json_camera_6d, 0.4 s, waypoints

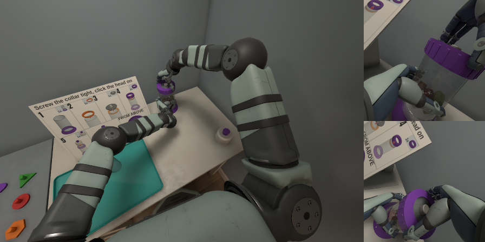R -92 -193 670, -1 59 81, -80 -48 35, 81, tips 13 -14 101, 18 93 102, 4 93 104, -11 91 101. L -92 -138 745, 33 -59 73, 94 27 -21, 81, tips 13 11 103, 17 -88 105, 3 -85 105, -10 -85 102. Base. Head -20 54. Camera 612, 0 -58 -81
{"right": {"position": [-0.092, -0.193, 0.670], "rotation": [-0.595, 0.646, -0.478, -0.803, -0.484, 0.346], "gripper": 0.081, "thumb": [0.013, -0.014, 0.101], "index": [0.018, 0.093, 0.102], "middle": [0.004, 0.093, 0.104], "ring": [-0.011, 0.091, 0.101]}, "left": {"position": [-0.092, -0.138, 0.745], "rotation": [0.074, -0.758, -0.648, 0.940, 0.269, -0.208], "gripper": 0.081, "thumb": [0.013, 0.011, 0.103], "index": [0.017, -0.088, 0.105], "middle": [0.003, -0.085, 0.105], "ring": [-0.010, -0.085, 0.102]}, "base": [0.000, 0.000, 0.000], "head": [-0.350, 0.943]}

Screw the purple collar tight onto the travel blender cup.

{"right": {"position": [-0.093, -0.194, 0.674], "rotation": [-0.995, 0.081, -0.062, -0.102, -0.802, 0.588], "gripper": 0.081, "thumb": [0.012, -0.001, 0.104], "index": [0.018, 0.083, 0.105], "middle": [0.004, 0.083, 0.106], "ring": [-0.011, 0.088, 0.102]}, "left": {"position": [-0.092, -0.138, 0.745], "rotation": [0.079, -0.765, -0.640, 0.939, 0.273, -0.210], "gripper": 0.070, "thumb": [0.014, -0.009, 0.107], "index": [0.017, -0.078, 0.107], "middle": [0.003, -0.078, 0.106], "ring": [-0.011, -0.082, 0.102]}, "base": [0.000, 0.000, -0.001], "head": [-0.349, 0.942]}
